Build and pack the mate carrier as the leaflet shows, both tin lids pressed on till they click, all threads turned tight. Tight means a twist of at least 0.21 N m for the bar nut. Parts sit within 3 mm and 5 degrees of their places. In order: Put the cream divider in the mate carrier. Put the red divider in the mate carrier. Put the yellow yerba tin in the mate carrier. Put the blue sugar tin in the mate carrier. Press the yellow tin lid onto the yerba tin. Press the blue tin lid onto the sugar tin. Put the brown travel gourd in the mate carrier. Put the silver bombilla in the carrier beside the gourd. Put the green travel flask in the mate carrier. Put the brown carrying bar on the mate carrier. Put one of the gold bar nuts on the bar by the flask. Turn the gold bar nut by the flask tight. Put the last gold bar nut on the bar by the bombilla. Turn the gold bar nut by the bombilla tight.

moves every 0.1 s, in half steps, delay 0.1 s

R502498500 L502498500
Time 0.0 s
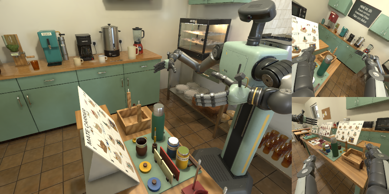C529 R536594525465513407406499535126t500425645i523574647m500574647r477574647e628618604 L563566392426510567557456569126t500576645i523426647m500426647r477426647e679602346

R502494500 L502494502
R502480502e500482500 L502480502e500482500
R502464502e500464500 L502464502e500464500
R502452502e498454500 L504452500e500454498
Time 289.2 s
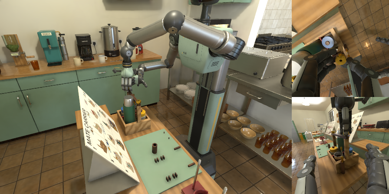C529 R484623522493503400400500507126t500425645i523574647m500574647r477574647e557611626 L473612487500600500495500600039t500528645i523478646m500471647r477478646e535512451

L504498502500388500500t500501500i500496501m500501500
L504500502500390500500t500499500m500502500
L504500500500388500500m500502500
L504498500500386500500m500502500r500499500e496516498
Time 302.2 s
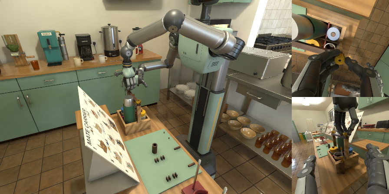C529 R484623522493503400400500507126t500425645i523574647m500574647r477574647e557611626 L473612488500600500457500590022t500519645i523491644m500479647r477491644e536509453

L506498499500610500500e498502504
L506498499500612500500e498502504
L506498497500608502500t500488496
L506498497500602502500e505486511
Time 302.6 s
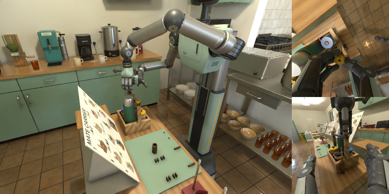C529 R484623522493503400400500507126t500425645i523574647m500574647r477574647e557611626 L473612488500600500527500596022t500518644i523491644m500478648r477491644e536509454

L506498497500564500500t500490496i500499500m500516495r500499500
L504498498500524500500m500515495
Lt500491497
L504498500
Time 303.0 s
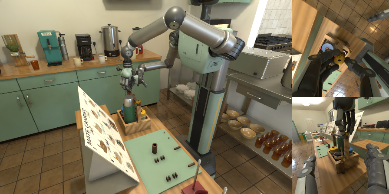C529 R484623522493503400400500507126t500425645i523574647m500574647r477574647e557611626 L473612488500600500562500578023t500519645i523490644m500478648r477491644e537506455

Lm500516495
hold
Lt500492497m500512496
L502500498t500497499m500504499
L501500494500498500500t500501500m500499500
L501498494500496500500i500499500r500499500
L502500496500492500500t500501500i500498500m500499500r500498500
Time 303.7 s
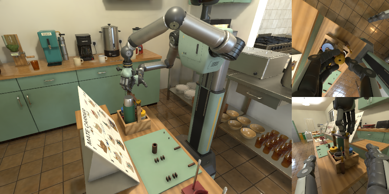C529 R484623522493503400400500507126t500425645i523574647m500574647r477574647e557611626 L473612487500600500561500579026t500521645i523490644m500477648r477490644e537507455

L502500496500480500500i500498500m500499500r500498500
L502498498500464500500t500502500i500496500m500497500r500496500
L502498498500432500500t500506499i500490501m500494499r500490501
L502498498500404500500t500508499i500488502m500496499r500488502
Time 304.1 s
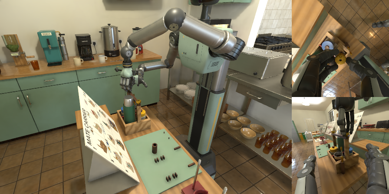C529 R484623522493503400400500507126t500425645i523574647m500574647r477574647e557611626 L473612487500600500536500593032t500524645i523485644m500475648r477486644e536509454

L504498500502390500500t500507499i500490502m500499499r500490502
L504498500500388500500t500503500r500493501
L506500499500388500500t500499501i500497501
L504498500500388500500
